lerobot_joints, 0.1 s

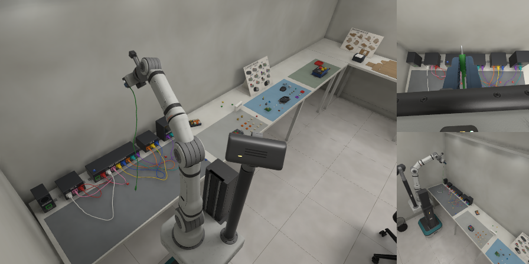R joints 105 -1 68 16 68 -20, -18 -507 786, 6 -74 -67, -100 -9 0, 9. Torso joints 584. Base. Camera 514 421 1419, -56 -50 -66, -70 71 6
{"j1.pos": 105.0, "j2.pos": -1.3, "j3.pos": 67.9, "j4.pos": 15.8, "j5.pos": 67.7, "j6.pos": -19.9, "grip.pos": 8, "t1.pos": 583.9, "forward.pos": 0.0, "left.pos": 0.0, "turn_left.pos": 0.0}

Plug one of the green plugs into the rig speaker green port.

{"j1.pos": 105.3, "j2.pos": -1.3, "j3.pos": 67.8, "j4.pos": 16.0, "j5.pos": 67.8, "j6.pos": -20.1, "grip.pos": 0, "t1.pos": 583.9, "forward.pos": 26.6, "left.pos": 0.0, "turn_left.pos": 0.0}
